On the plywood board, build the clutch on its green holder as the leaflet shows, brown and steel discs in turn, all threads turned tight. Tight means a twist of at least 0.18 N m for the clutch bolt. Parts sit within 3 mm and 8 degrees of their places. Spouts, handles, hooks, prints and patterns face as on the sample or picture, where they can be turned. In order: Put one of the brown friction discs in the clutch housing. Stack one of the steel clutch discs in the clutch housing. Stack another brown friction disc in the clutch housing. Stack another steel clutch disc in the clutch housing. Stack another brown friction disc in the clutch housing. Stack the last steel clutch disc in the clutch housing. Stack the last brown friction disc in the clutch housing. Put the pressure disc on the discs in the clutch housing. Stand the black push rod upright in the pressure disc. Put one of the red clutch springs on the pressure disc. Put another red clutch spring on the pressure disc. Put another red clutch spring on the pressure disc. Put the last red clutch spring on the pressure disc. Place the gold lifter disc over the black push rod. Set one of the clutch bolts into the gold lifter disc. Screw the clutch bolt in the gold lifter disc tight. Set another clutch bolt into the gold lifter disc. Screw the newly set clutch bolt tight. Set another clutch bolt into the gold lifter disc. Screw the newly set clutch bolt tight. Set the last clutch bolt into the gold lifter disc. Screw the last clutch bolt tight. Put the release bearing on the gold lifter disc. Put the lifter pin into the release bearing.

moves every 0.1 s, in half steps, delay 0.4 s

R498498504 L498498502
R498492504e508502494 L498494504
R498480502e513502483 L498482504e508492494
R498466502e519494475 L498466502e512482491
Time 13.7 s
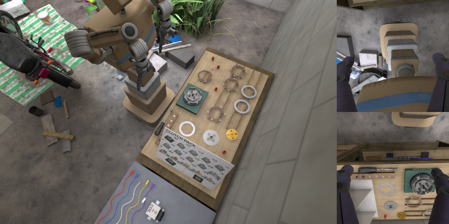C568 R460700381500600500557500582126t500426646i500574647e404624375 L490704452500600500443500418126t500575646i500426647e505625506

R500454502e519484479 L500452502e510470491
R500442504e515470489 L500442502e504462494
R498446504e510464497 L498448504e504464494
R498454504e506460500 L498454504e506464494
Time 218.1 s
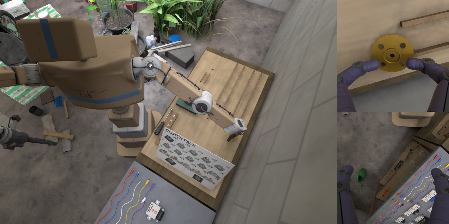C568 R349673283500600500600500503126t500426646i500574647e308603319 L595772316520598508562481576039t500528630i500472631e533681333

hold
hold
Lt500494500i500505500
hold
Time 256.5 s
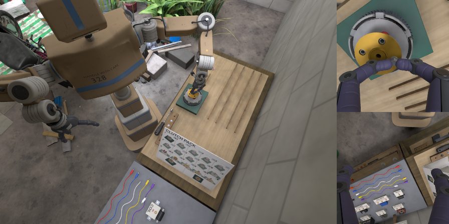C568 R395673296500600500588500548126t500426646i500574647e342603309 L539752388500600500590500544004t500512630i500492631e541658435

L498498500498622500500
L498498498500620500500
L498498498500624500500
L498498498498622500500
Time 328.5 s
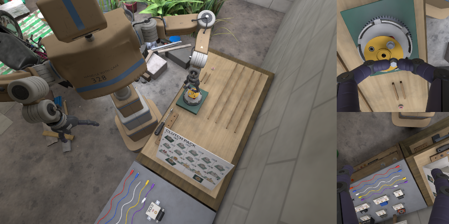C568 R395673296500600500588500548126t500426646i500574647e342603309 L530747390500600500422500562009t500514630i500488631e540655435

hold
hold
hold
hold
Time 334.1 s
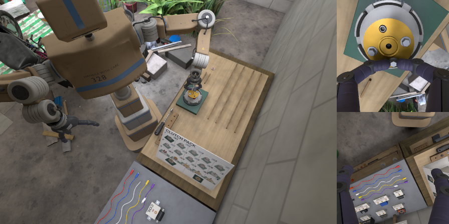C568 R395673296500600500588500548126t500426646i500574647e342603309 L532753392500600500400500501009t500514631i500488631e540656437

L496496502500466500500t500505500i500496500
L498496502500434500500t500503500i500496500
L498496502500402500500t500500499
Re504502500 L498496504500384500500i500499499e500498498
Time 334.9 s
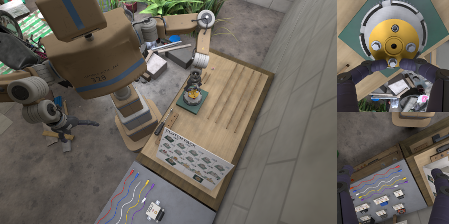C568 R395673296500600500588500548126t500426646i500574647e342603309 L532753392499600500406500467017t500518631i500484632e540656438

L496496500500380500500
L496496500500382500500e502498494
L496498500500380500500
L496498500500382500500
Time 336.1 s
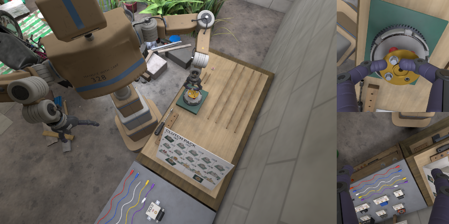C568 R395673296500600500588500548126t500426646i500574647e342603308 L531752392500600499597500475017t500517630i500484631e540658439

L498498500500382500500
L498496500500380500500
L498496500500382500500
L498496502500382500500e502498496
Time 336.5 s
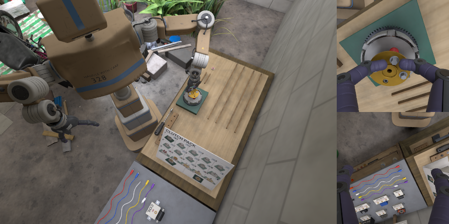C568 R395673296500600500588500548126t500426646i500574647e342603309 L531752392500600500576500565017t500517630i500484631e540658438

L500496502500390498500
L498496500500428498500
L496498500500472500500
hold
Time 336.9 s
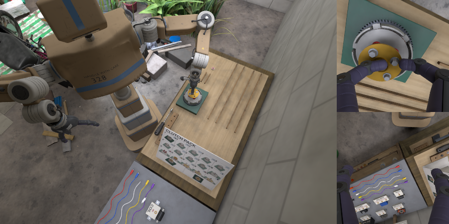C568 R395673296500600500588500548126t500426646i500574647e342603309 L531752392500600500512500599017t500517630i500484631e540658438

hold
L498496502500500500500t500495500i500505500
hold
Li500505500
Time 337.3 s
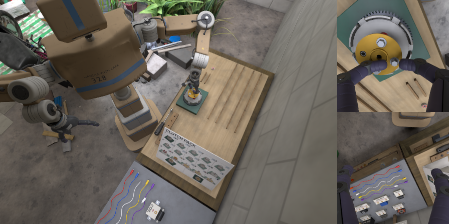C568 R395673296500600500588500548126t500426646i500574647e342603309 L531752392500600500451500587017t500517630i500484631e540658438

Lt500497500i500505500
Lt500502500i500505500
Li500505500
Lt500500499i500501499
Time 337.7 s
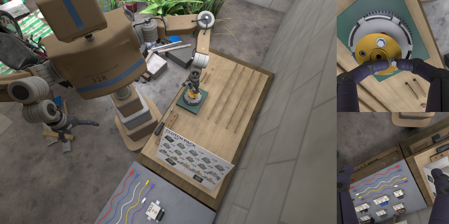C568 R395673296500600500588500548126t500426646i500574647e342603309 L531752392500600500451500587010t500513630i500487631e540658438

Lt500496498i500505496
L496498502500508500500
L496498502500548500500t500496498i500505497
L496498500500592500500i500506497
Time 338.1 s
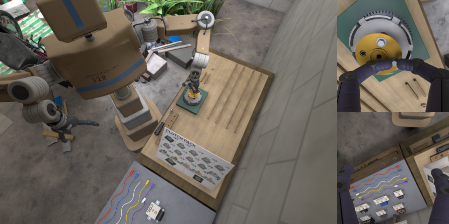C568 R395673296500600500588500548126t500426646i500574647e342603309 L532752392500600500451500587006t500514630i500492631e540658438

L496498500500616500500t500495498i500507496
L496498500500622500500i500508496e502494496
L498498500498624500500
L498498500498620500500t500494497i500509495
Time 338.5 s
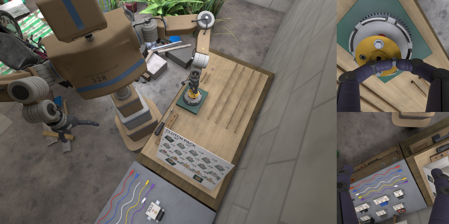C568 R395673296500600500588500548126t500426646i500574647e342603309 L531752392500600500471500596005t500513630i500492630e540658438

L498498500500620498500
L498498500500622498500t500493496i500511494
L498498500500622500500e502496494
L498498498500624500500t500492496i500512493
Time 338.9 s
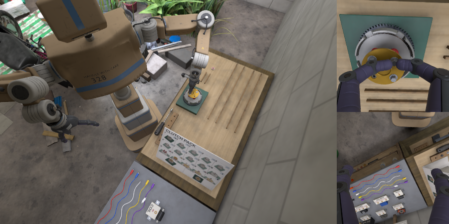C568 R395673296500600500588500548126t500426646i500574647e342603309 L531752392500600500555500584004t500513630i500492630e540658438

L498498498500622500500t500491495i500513492
L498498498498620500500
L498498498498622500500t500490494i500515491e502496496
L498498496498624500500
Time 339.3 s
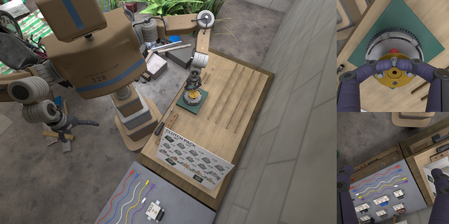C568 R395673296500600500588500548126t500426646i500574647e342603309 L531752393500600500599500512004t500513630i500492630e540658438

L498496496500622500500
L498498496500622500500
L496498496500622500500
L496498496498622500500e502496496
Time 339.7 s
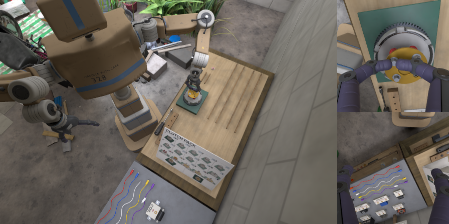C568 R395673296500600500588500548126t500426646i500574647e342603309 L531752393500600500581500441004t500512630i500491630e540657439

L496498498498622500500
L496498498498622500500
L496498498500620500500
L496498498500622500500e503494490
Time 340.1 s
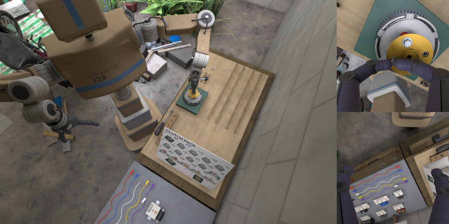C568 R395673296500600500588500548126t500426646i500574647e342603309 L532752393500600501506501400004t500512630i500491631e540657438

L496498498500620500500
L496498498500612500500
L496498498500574500500
L496498500500530500500
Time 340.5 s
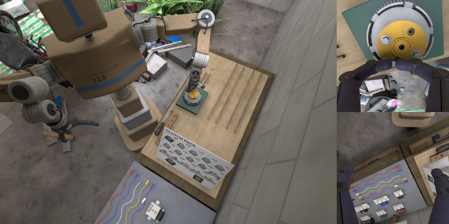C568 R395673296500600500588500548126t500426646i500574647e342603309 L532752393500600500420500440004t500512630i500491631e540656438

hold
hold
L496498500500496500500t500493496i500512493
L496498500500494500500t500498499i500504498
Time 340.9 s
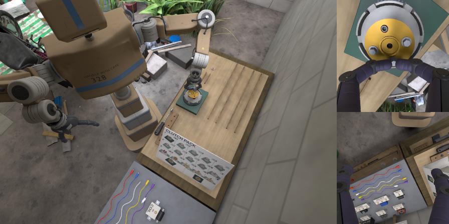C568 R395673296500600500588500548126t500426646i500574647e342603309 L532752392500600500400500500004t500512630i500491631e540656437

L496498500500484500500t500501500i500499500
L496498500500466500500t500504500i500497500
L496498500500432500500t500506500i500495500
L496496502500402500500t500504500i500492500e502498500
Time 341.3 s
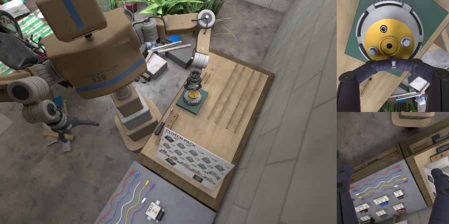C568 R395673296500600500588500548126t500426646i500574647e342603309 L532752392500600500400500500004t500512630i500491631e540656437

L496496502500384500500i500494500
L496496502500380500500i500497500
L496498502500380500500
L496498502500384498500
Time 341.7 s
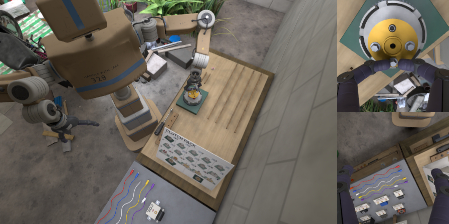C568 R395673296500600500588500548126t500426646i500574647e342603309 L532753392500600501406500466012t500516630i500488631e540656437

L496498502500382498500t500499500e502500498
L496496500500382500500
L496496498500382500500
L496496500500380500500
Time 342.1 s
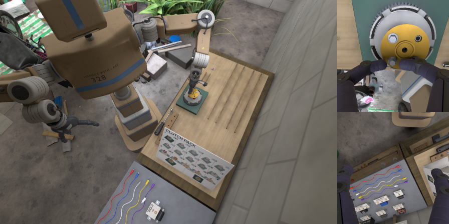C568 R395673296500600500588500548126t500426646i500574647e342603309 L531753393499600500463500407017t500517630i500483631e540656438

L498496500500382500500
Re504500502 L498498500500380500500e502496494
L496498500500382500500
L496496500500382500500
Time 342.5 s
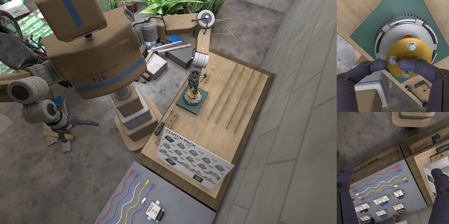C568 R395673296500600500588500548126t500426646i500574647e342603309 L531753392500600500545500411016t500516630i500483631e540657438

L496496500502382500500
L498496500502380500500
L498496500500382500500
L498498500500384500500
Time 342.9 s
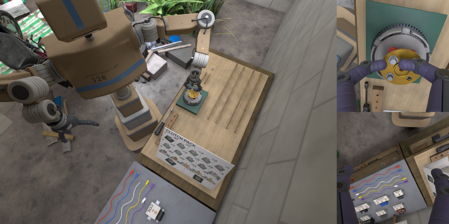C568 R395673296500600500588500548126t500426646i500574647e342603309 L531753392500600499597500475016t500516630i500483631e540657438

L498498500500384500500e502498494
L498496500500382500500
L498496500500380498500
L498498500500380500500
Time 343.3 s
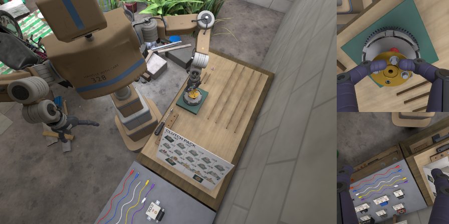C568 R395673296500600500588500548126t500426646i500574647e342603309 L531752392500600500582500557016t500516630i500483631e540658438

L498496500500384500500
L498496502500390500500
L498496502500428500500e502496496
L498498502500472500500
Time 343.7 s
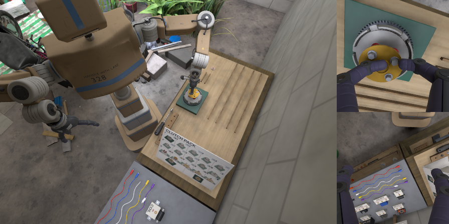C568 R395673296500600500588500548126t500426646i500574647e342603309 L531753392500600500512500599016t500516630i500483631e540658438

hold
hold
Lt500495500i500505500
hold
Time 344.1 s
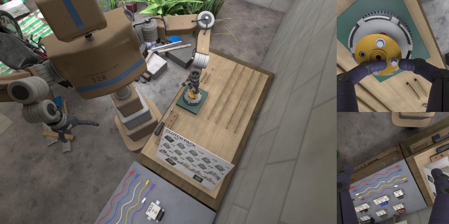C568 R395673296500600500588500548126t500426646i500574647e342603309 L531753392500600500453500588016t500516630i500483631e540658438

Li500505500
Lt500502500i500505500
Li500505500
Li500505500
Li500505500
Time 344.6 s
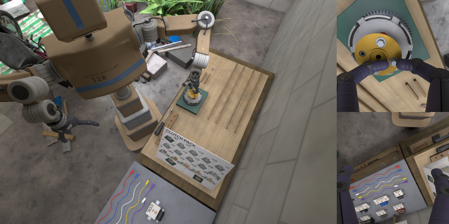C568 R395673296500600500588500548126t500426646i500574647e342603309 L531753392500600500451500587009t500513630i500487631e540658438

Lt500497499i500503498
Lt500496498i500504496
Lt500495498i500505496
L496496502500508500500
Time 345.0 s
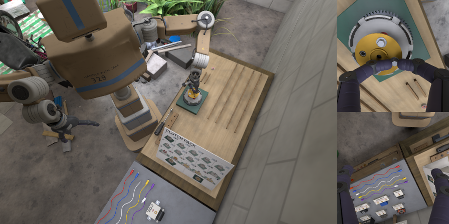C568 R395673296500600500588500548126t500426646i500574647e342603309 L532753392500600500451500587007t500515630i500491631e540658438

L496496500500548500500i500507497
L496498500500592500500t500496498i500508496
L496498500500614498500t500495498
L496498500500620498500t500494497i500509495
L496498500500622500500
L498498500500622502500t500493497i500511494e502494496
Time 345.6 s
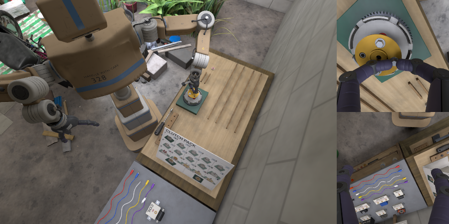C568 R395673296500600500588500548126t500426646i500574647e342603309 L531752392500600500456500590005t500513630i500492631e540658438

L498498500500620500500
L498498500500624500500t500492496i500512493
L498498500500620500500t500492495i500513492
L498498500498624500500
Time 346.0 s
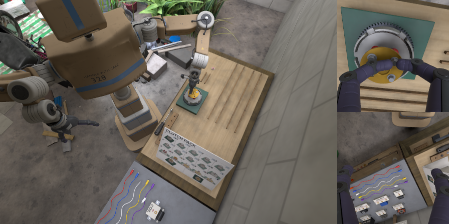C568 R395673296500600500588500548126t500426646i500574647e342603309 L531752392500600500545500589004t500513630i500492631e540658438

L498498498498624500500t500491495i500515491e502494498
L498498498500620500500
L498498498500622500500t500490494i500516490
L498498496498622500500
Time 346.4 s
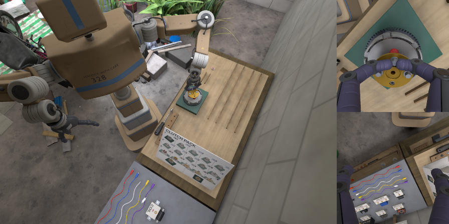C568 R395673296500600500588500548126t500426646i500574647e342603309 L531752393500600500597500524004t500513630i500492631e540658438

L498498496498622500500
L498498496498622500500e504494492
L498498496500620500500
L496498496500624500500
